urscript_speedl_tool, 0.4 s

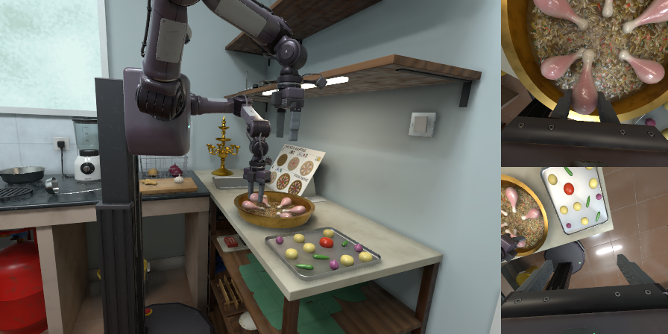R 101 36 697, 0 100 0, 17 0 -99, 110. L 36 316 990, -1 100 1, 76 1 -65, 41. Base. Camera 410, 1 19 98, 100 -5 0

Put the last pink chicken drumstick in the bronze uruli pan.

speedl(in_tool([0.000, 0.000, 0.000, 0.01, 0.00, 0.00]), a=5) # right
rq_move(0) # right
speedl(in_tool([-0.044, 0.076, 0.116, -0.01, -0.01, -0.11]), a=5) # left
rq_move(164) # left
set_base([0.000, 0.000, 0.000])
